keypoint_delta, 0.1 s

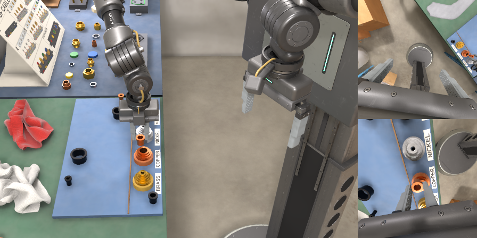R -98 925 1011, 0 100 1, 100 0 6, 26. L 180 555 647, 0 100 0, -60 0 80, 110. Camera 1020, 1 65 76, 100 -2 0

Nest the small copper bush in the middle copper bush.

R508506485510500500490500498 L500500501500500500501500500
